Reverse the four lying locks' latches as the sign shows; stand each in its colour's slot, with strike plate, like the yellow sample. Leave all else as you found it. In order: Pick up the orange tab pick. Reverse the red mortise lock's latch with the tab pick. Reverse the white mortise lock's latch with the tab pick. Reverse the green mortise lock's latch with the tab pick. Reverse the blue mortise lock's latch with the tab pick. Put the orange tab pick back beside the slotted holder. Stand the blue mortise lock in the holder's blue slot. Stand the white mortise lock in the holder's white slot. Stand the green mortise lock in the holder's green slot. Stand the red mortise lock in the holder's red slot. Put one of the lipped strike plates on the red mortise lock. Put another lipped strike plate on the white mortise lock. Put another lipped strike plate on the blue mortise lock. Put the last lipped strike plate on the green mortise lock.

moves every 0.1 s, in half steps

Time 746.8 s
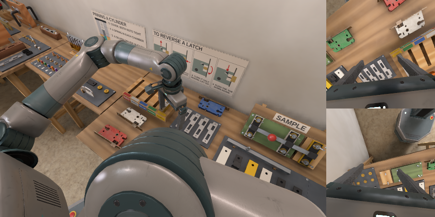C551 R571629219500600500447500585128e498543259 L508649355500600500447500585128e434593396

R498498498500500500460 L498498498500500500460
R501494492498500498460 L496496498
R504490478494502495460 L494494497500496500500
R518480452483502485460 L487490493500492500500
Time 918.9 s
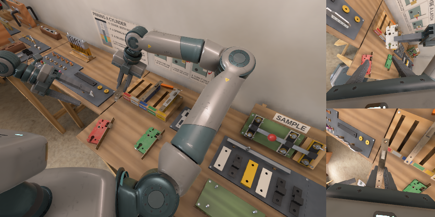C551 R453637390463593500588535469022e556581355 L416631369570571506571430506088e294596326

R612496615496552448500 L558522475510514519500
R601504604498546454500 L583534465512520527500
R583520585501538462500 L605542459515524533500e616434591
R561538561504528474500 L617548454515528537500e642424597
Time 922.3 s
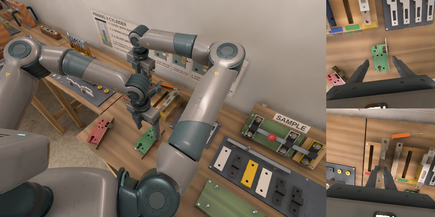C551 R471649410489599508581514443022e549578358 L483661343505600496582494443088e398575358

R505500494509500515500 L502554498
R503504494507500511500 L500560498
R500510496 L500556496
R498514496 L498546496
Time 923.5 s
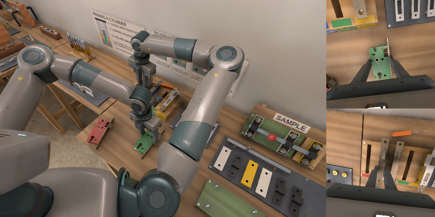C551 R472655409492600505581510443022e549581359 L484674343505600496582494443069e401582360

R488524503488500477500 L498498498500500500490
R492524501493500485500 L498498498500500500490
R496522500
R498514500
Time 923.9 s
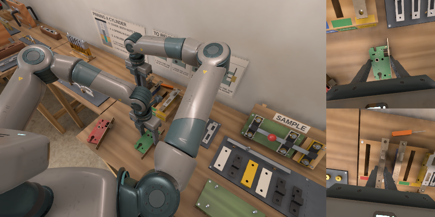C551 R471660410500600500582500442022e541581363 L484674343505600496582494443069e401582360

R498508498
R498504498500500500500
hold
hold
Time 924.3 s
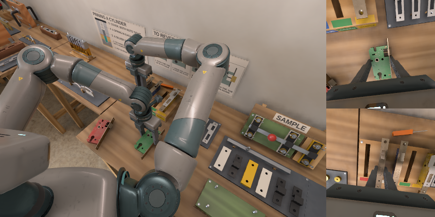C551 R471661410500600500582500442022e541582364 L484674343505600496582494443069e401582360

hold
L498488498
L498476498
L494454500500498498500
R498498498500500500518 L484434503500496494500
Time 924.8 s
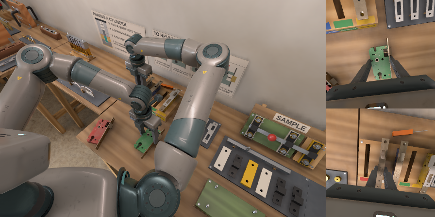C551 R471661410500600500582500442022e541582364 L484673343505600496582494443069e400581360

L463420513501488486500
L440418523500480480500
R498490496 L411426537500470470500
R498480496500500500504 L389434547497464462500
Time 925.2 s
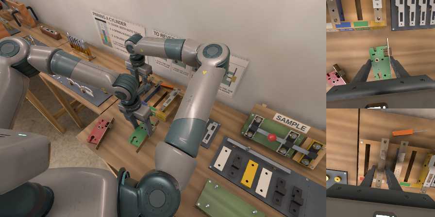C551 R471661410500600500582500442040e541582364 L476660346515599498586486451069e384575360

R498458494 L374442555495460458500e266510487
R493440491500496502500 L366446555492458456500e257528470
R480424474501490512500 L366446557490458455500e259544452
R466418453500480522500 L366446555488458455500
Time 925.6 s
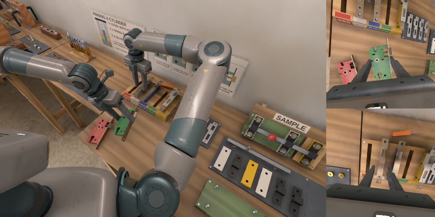C551 R470653409498600500583502444044e542579362 L456652355538593500589464471069e347577356

R446420424501468536500 L366444557486460453500
R430424403504458546500e559504467 L366446555484462453500
R418428386506452554500 L374450553484466457500
R412430379509450557500 L386454548485470461500
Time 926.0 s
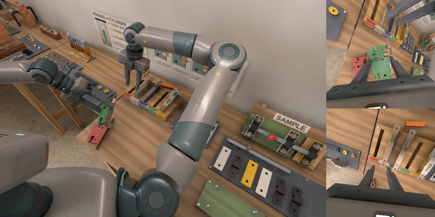C551 R460641396477597499590521461044e551578357 L435643365560580504580440494069e312589343

R411430375513450561500 L413464537488476471500
R411432375515452563500 L440474525490484479500
R412436379517454561500 L467484515
R416444386519458557500 L486490505498496494500
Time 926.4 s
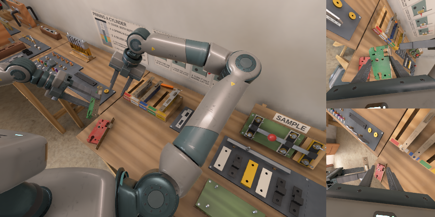C551 R446631377447585497585552488044e561584352 L423639370570571506571430506069e299598332

R424462406516468547500
R434480429513476535500e508532505
R450496456508486523500e497518508
R464506475e491510511
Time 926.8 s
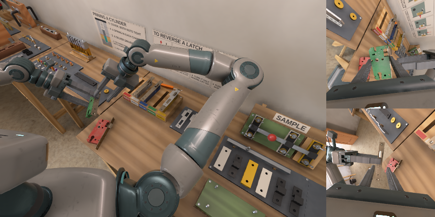C551 R436626366432573494573568504044e563589352 L423639370570571506571429506069e298598332

hold
hold
L500496498500500498500
R500500498
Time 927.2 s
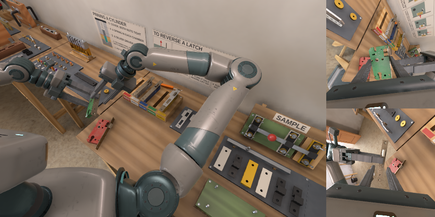C551 R432627364430571494570571506044e563590352 L423639370570571506571429506069e298598332

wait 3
R500498498
L502498496
R502498498
hold
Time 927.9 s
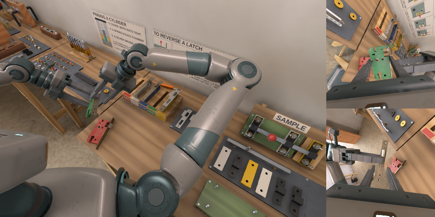C551 R432628364430571494570571506044e563590352 L423639370571570506570429506069e298598332

L502496498
hold
hold
hold
R492508497
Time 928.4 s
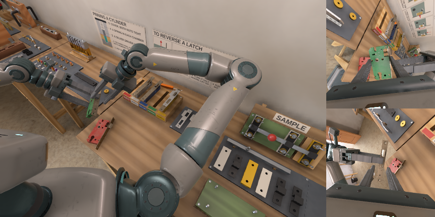C551 R433628364430571494570571506044e563590352 L423639370571570506570429506069e298598332

R484518497
R472532496500500498500
R465540495
R465536495
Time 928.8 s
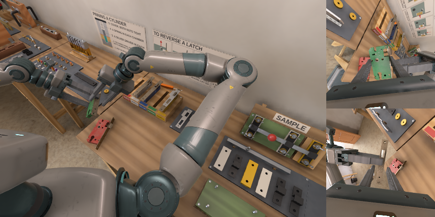C551 R429632364430571493571570506044e560590355 L423639370571570506570429506069e298598332

R473528494
R484516495
hold
hold
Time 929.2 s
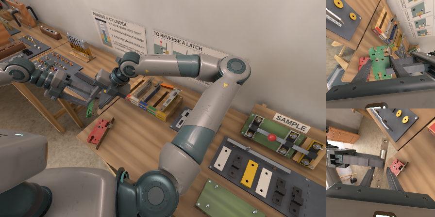C551 R426636363430571493571570506044e557591357 L423639370571570506570429506069e298598332

R500498498500500500460
R500498498500500500460
R500498498500500500474
hold
hold
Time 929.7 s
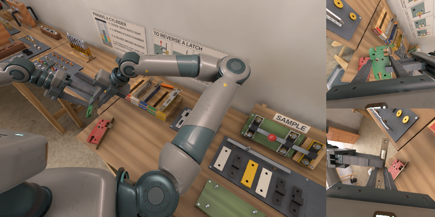C551 R426636363430571493571570506022e557591357 L423639370571570506570429506069e298598332

hold
L502498496500500500519
hold
hold
L500500498
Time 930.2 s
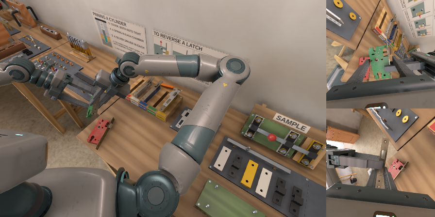C551 R426636363430572493571570506022e556591358 L423639370571570506570429506088e298598332

L498498498
L494494498
R504496498 L486484497
R508496499 L478474496
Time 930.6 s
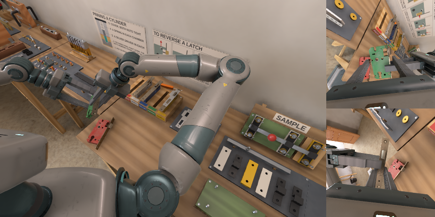C551 R426636363430571493571570506022e556591358 L422638370571570506570429507088e298598331

R524496504500502496500 L469466494
R545498512495506490500 L465462493
R574498526493514483500 L467464493
R602498540488522473500 L475472494
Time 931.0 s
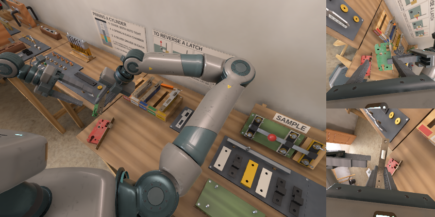C551 R433636366435575494576566501022e560591355 L417632369571570506570429507088e295597327

R625498552487530465500 L486482495
R637498559487536459500e533462457
R646498562486538457500e529460458 L498498496500500504500
R648496562488540455500 L502508494501502508500e511488509
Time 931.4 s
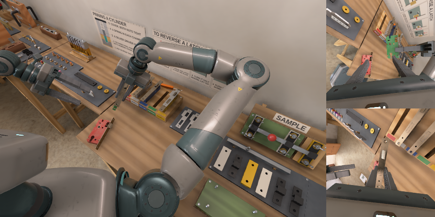C551 R454636375451587498586547481022e566586348 L415631369570571506571430506088e294597326

R650496564490542455500 L507524487503508518500e524474520
R650492564494544454500 L512542477507512532500e541464537
R648494564496544456500 L517560468508518546500e561450553
R643496560499544458500 L523574460509524555500e588440571
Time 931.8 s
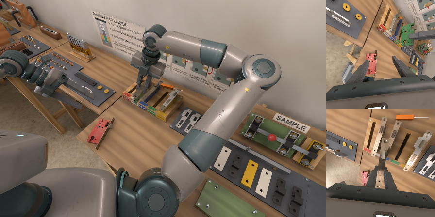C551 R477636386474596503588525459022e569581343 L417638366558582504582442499088e299592330

R629508554499538464500 L524582456507528562500e609432579
R606524543502532470500 L522586456507530566500
R575542530502522478500 L520582456505530564500
R543556516503514486500 L517574458503530560500
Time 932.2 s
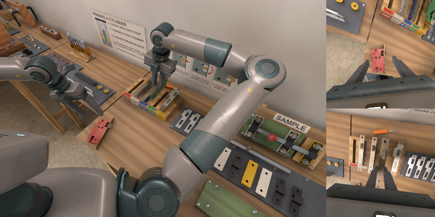C551 R494641393489599506583512445022e570580341 L421651359527596500595474483088e317581343

R519556506 L513560465502524548500
R506544502 L508544475501518536500
R500526498 L505528484500512522500
L501512490
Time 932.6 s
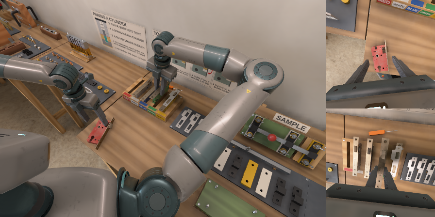C551 R495648393492599506582510443022e571583342 L423659356507600498596493473088e334576351

hold
R498498498 L498500496
hold
hold
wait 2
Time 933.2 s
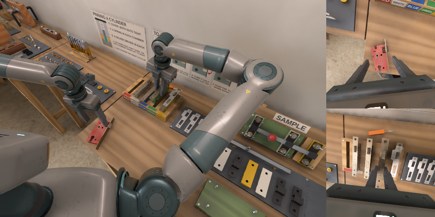C551 R495649393492599506582510443022e571583342 L423659355506600498596494473088e335576352

hold
R496494496
hold
L496500498
R498494498
hold
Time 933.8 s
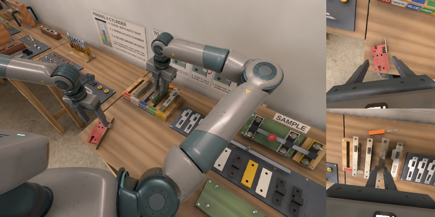C551 R495649393492599506582510443022e571583342 L423659355506600498596494473088e335577352

L498498496
hold
L500500496
R500496496504500504500 L500510496
R502498496507500509500 L500522496
R505500494509500513500 L500540496500498502500
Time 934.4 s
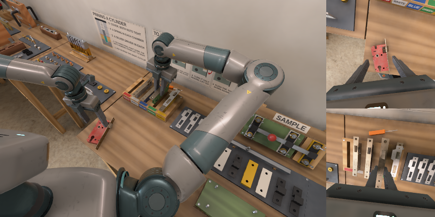C551 R495649393490599507581513443022e572584341 L423661355506600498596494473088e335577352

R505502494509500515500 L500552496
R504508496 L500558496
R502512496504500506500 L498556496e507532515
R498516496 L498546498e505524512
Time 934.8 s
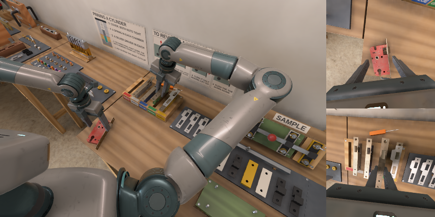C551 R496650393483598511580520444022e577588337 L423668355505600498596495473088e337582355

R498516496 L498534498
R502512496 L498520498
R506508496
R504504496498500496500 L500502498
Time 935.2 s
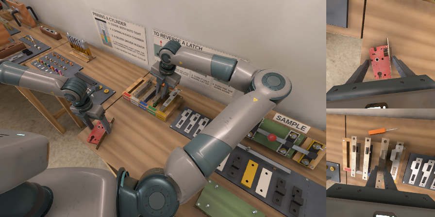C551 R496653393483598511580520444022e578589337 L423674355505600498596494473088e337584356

R498504498495500490500 L498500498502500500460
R492510501489500483500 L498500498500500500460
R488514505486500475500 L498500498500500500460
R486520505484500475500 L498498498500500500490
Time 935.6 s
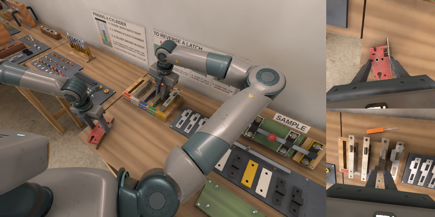C551 R496655393490599506581512443022e573587341 L423674355505600498596495473069e338584356

R488522505488500477500 L498498498500500498490
R492524501 L498498498500500500490
R496520500497500492500e478498520
R498516498e489502511
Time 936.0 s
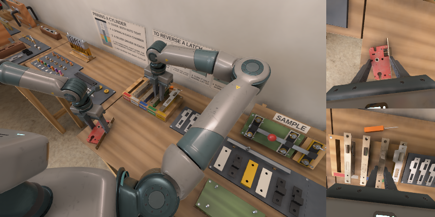C551 R495659394500600501582500443022e566586348 L423674355505600498596495473069e338584356

R498510498e493502507
R498504498500500500500e496502504
hold
hold
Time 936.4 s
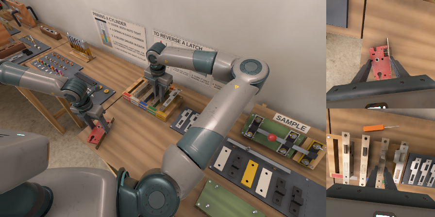C551 R495661394500600500582500443022e566586348 L423674355505600498596495473069e338584356

hold
hold
R498500498500500500518 L500490498
R498498498 L500480498500500498500
R498492498 L500458498
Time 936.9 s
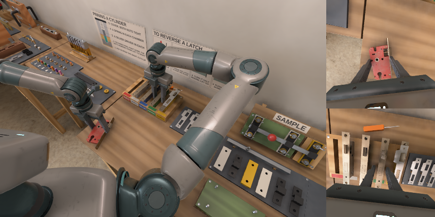C551 R495661394500600500582500443040e566586348 L423673355505600498596494473069e338584356

R500480496500500500504 L498438500502498494500
R498460496 L499418508501492484500
R493442493500498502500 L497410516502486472500
R477428486499492508500 L498408528500478456500
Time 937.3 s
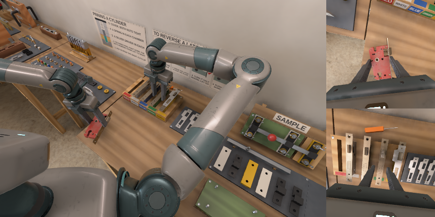C551 R495657394500600500582500443044e566584347 L423663356512599499596488476069e332580352

R456422478499486516500 L499412538499472444500
R427424462500476526500 L498414544497468434500e366556429
R403432448501468536500 L498414548494466428500e371568424
R384438437502460544500e508504495 L496418547492468430500
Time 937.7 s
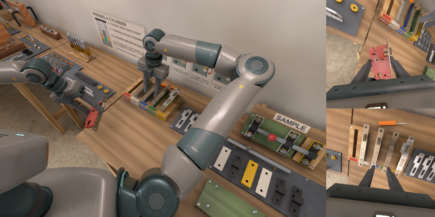C551 R483644388485599499588513455044e566582346 L423648364548588503588452495069e312587341

R374442432504456550500e506512500 L495424543493472436500
R368442431508456553500e506516502 L497440532494480452500
R368442429510456553500 L498458522495486466500
R368440429515458555500 L499474512
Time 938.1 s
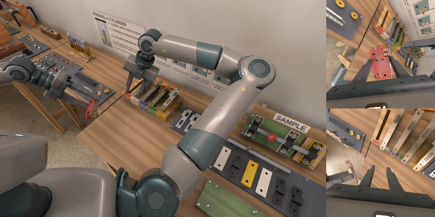C551 R465636379463593497590536474044e567583346 L423640369567574506574432505069e299596332

R370440428517460555500 L500486504499496490500
R372446432516462553500
R378454438518466549500
R393472449515474539500e480524528
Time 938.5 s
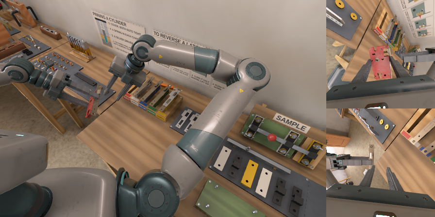C551 R443627368437578495578563499044e566587348 L423638370570571507571430507069e298598331

R412488459510482529500e474518528
R440500473506490520500e480514522
R463508485503494510500e483510517
R481508492
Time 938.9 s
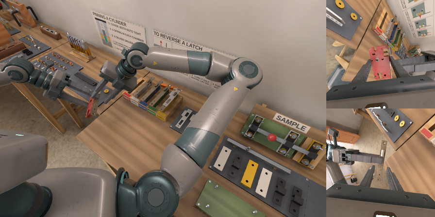C551 R433627364430571493571570506044e563589352 L423638370570571507571430507069e298598331

hold
hold
hold
R500498498
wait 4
R502500498 L502496498
hold
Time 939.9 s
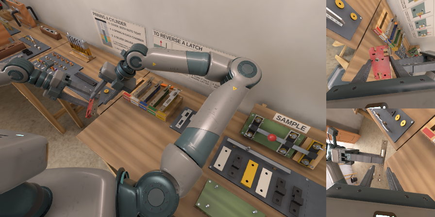C551 R432628363430571493571570507044e562589352 L423638370570571507571430507069e298598331

hold
R494508498
R484518497500500502500
R472530496
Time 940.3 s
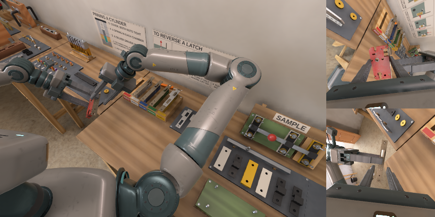C551 R432629364430571493571571507044e562590353 L423638370570571507571430507069e298597331

R463536495
R465534495
R474526496
R484514497
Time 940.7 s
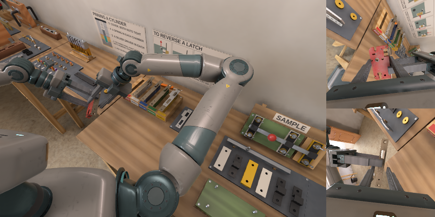C551 R427635363429570493570571507044e558591356 L423638370570571507571430507069e298597331

hold
hold
R500500496502500500460
R500500498502500500460
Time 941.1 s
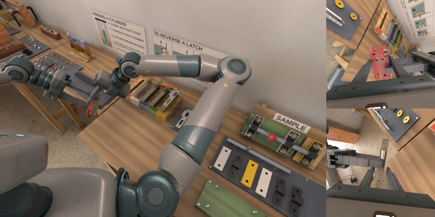C551 R426635363429570493570571507044e557591357 L423638370570571507571430507069e298597331

R500498498500500500460
R502500498500500500479
hold
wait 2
L500496496
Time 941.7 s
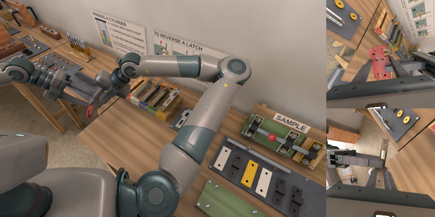C551 R426636363429570493570571507022e557591357 L423639370570571507571430507069e298597332

hold
R500498498
hold
hold
L500498498500500500519
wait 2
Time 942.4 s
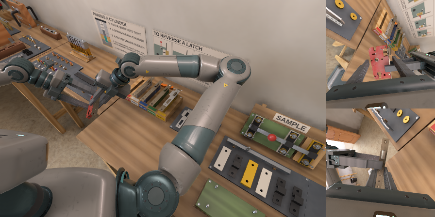C551 R425636363430571493570571507022e557591357 L423638370570571507571430507088e298597331

hold
L498496496
L494490497
R504496498 L484480495
R508496501500500500500 L469466494
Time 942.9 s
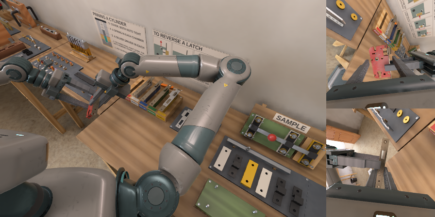C551 R426636363430571493570571507022e557591357 L422637369570571507571430507088e297597331

R519496512498504496500 L457456493
R533498531495510488500 L449446492
R547498560490518477500 L451450492
R562500589487528467500 L461460493
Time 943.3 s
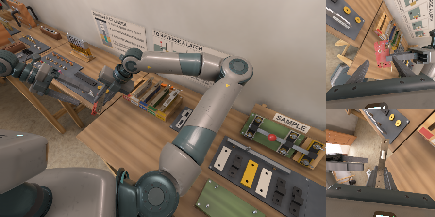C551 R431636369435576494576565500022e558590356 L414629369570571508571430507088e293596325

R572500615484536457500e468448505 L475472494
R579500630484542451500e453438510
R582498638486548449500
R582496642490550447500
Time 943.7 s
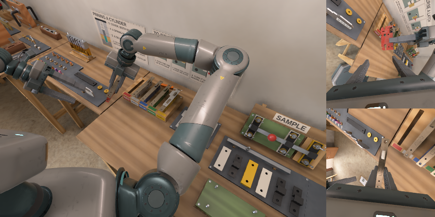C551 R443637389456590499587543476022e552582357 L412627368570571507571430507088e292595323

R582496640494552448500 L500498498
R582496638496552448500
R574504622498548454500
R563520601501540464500
